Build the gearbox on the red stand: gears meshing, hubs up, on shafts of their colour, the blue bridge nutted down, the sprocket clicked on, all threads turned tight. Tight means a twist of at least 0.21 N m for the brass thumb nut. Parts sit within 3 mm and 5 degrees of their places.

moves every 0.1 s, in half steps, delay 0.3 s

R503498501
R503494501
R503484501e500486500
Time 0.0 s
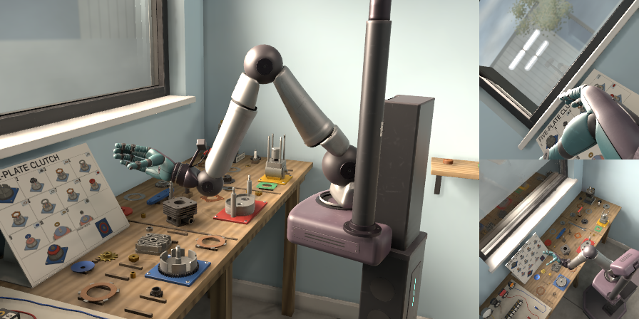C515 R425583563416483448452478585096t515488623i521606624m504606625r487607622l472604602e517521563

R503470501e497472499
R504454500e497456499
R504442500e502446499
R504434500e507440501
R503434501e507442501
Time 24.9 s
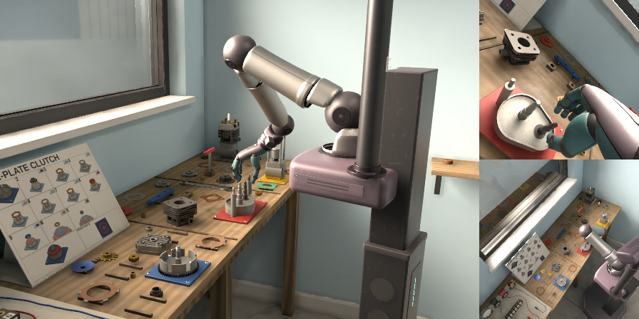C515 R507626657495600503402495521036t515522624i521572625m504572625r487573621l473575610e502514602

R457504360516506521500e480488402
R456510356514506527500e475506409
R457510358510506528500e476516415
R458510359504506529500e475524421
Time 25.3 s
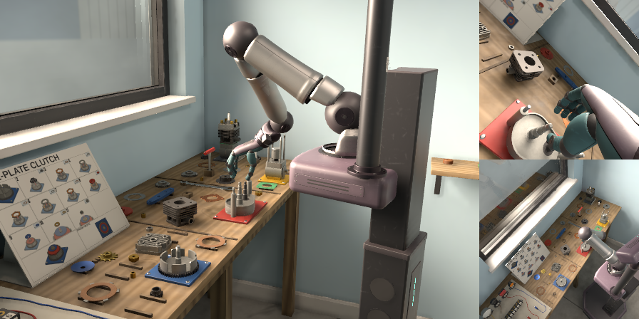C515 R502620642489599508403488523036t515522624i521572625m504572625r487573621l473575610e502506589

R457510362500506530500e478528423
R457510362492506529500e484524427
R457510362488506524500e494516429
R456508363482506518500e506498429
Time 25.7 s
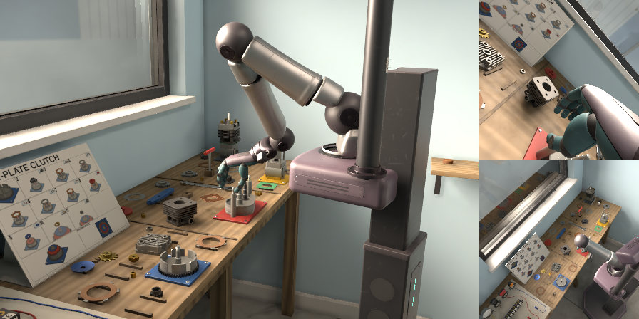C515 R493622617474595516408471525036t515522624i521572625m504572625r487573621l473575610e498508573

R454508364480506513500e516482431
R452506365478506505500e530464437
R449508364476506497500e542452442
R449506364477506487500e552442448
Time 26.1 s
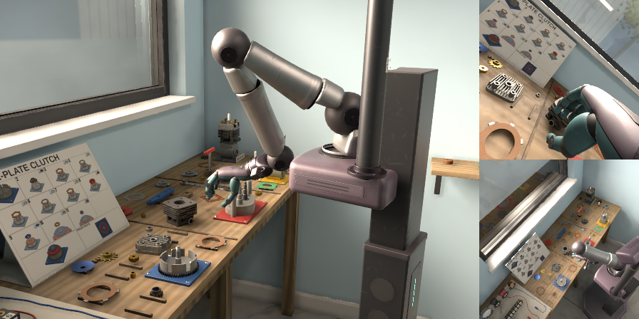C515 R484624591460591511414459530036t515522624i521572625m504572625r487573621l473575610e496511559

R449506362481506481500
R448504360487508475500
R448506360490508472500
R448506358495508469500
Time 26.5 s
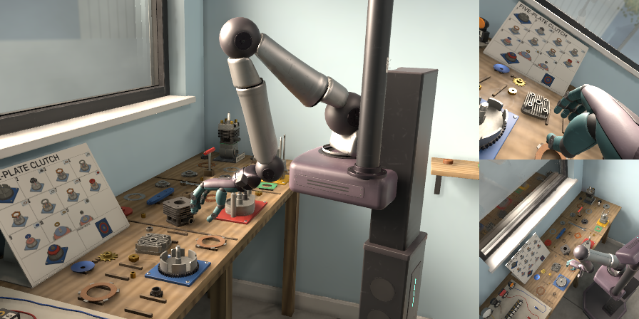C515 R475626567461592501415464539036t515522624i521572625m504572625r487573621l473575610e503504548

R448508358499506467500
R448514356501506468500
R450524361502504470500
R457540378503504476500
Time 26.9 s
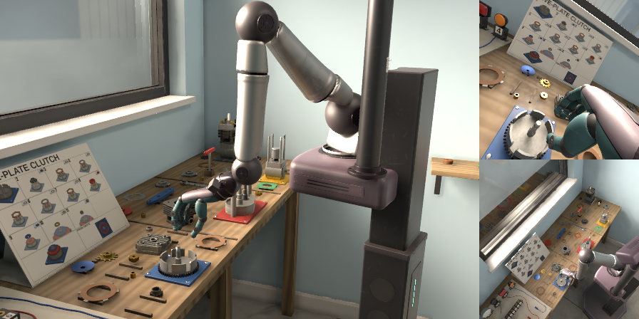C515 R465628539479598496413483546036t515522624i521572625m504572625r487573621l473575610e514495536

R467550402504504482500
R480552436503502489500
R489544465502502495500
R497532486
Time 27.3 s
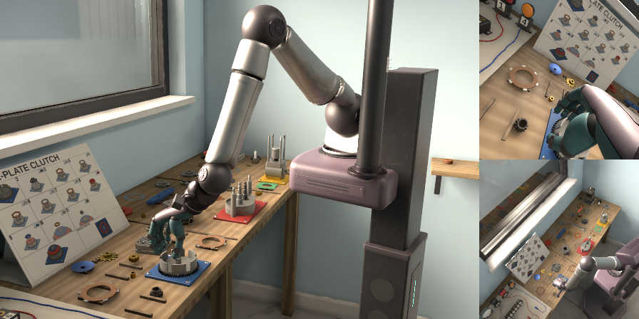C515 R457632517495600498412496548036t515522624i521572625m504572625r487573621l473575610e514500529

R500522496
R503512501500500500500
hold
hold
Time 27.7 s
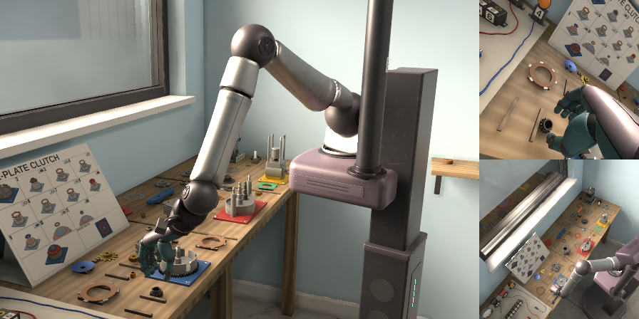C515 R454641508500600500413500549036t515522624i521572625m504572625r487573621l473575610e509510525

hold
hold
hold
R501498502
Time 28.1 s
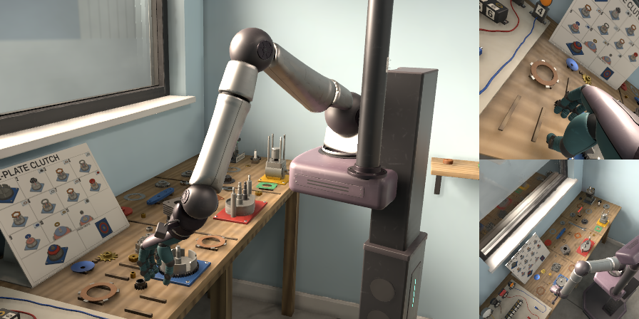C515 R454642508500600500413500549036t515522624i521572625m504572625r487573621l473575610e508511525

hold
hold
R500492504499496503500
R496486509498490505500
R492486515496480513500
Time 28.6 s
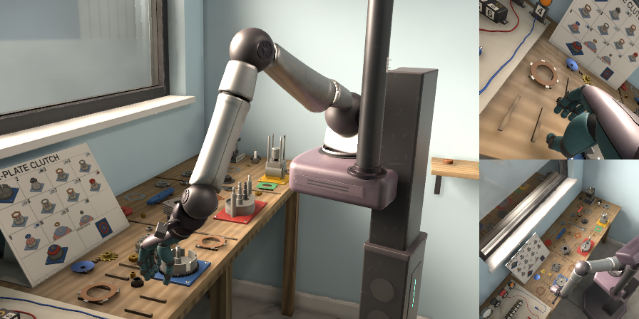C515 R454642508500600500413500549036t515522624i521572625m504572625r487573621l473575610e508511525

R488490520493472522500e527492470
R488494524494462523500e520498474
R489496526498454522500e490500514
R489498526501448520500e453504570
